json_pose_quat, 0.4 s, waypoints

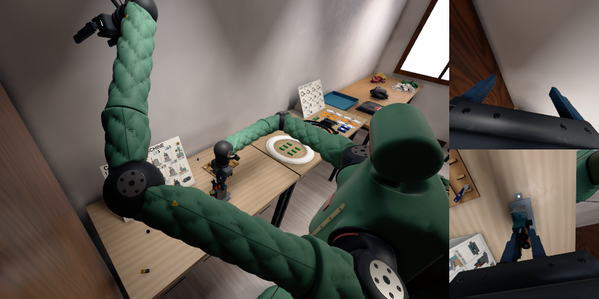R 629 -137 151, 1 0 -100, -94 35 -1, 23. L 1008 76 788, 87 18 -47, 7 -97 -24, 110. Base. Camera 297 570 950, 33 -73 -60, -89 -46 6
{"right": {"position": [0.629, -0.137, 0.151], "rotation": [0.005, -0.570, 0.822, -0.004], "gripper": 0.023}, "left": {"position": [1.008, 0.076, 0.788], "rotation": [0.121, -0.855, 0.030, -0.503], "gripper": 0.110}, "base": [0.000, 0.000, 0.000]}

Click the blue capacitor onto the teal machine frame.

{"right": {"position": [0.634, -0.144, 0.186], "rotation": [0.005, -0.580, 0.814, -0.003]}, "left": {"rotation": [0.120, -0.856, 0.030, -0.503]}}
